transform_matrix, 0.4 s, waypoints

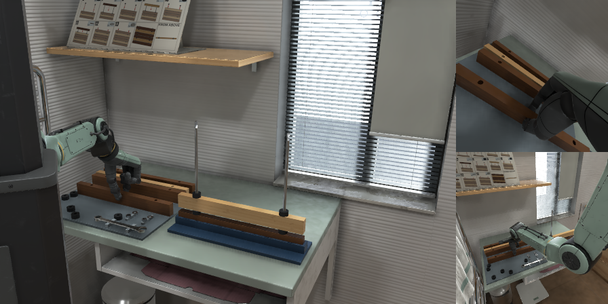R 561 -288 785, 0 0 -100, 66 -75 0, 5, tips 20 38 149, 21 71 150, 8 52 83, -13 49 74. Base. Camera -745 -152 1342, 89 -33 -31, -34 -94 1
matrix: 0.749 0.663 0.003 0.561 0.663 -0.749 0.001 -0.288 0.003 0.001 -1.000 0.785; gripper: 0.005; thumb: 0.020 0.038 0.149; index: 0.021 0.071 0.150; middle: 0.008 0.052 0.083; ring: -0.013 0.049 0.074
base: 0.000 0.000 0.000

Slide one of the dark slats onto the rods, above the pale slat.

matrix: 0.748 0.663 0.003 0.560 0.663 -0.748 0.000 -0.288 0.002 0.002 -1.000 0.816; gripper: 0.000; thumb: 0.021 0.055 0.143; index: 0.024 0.054 0.144; middle: 0.008 0.052 0.077; ring: -0.013 0.050 0.069
base: 0.000 0.000 -0.001
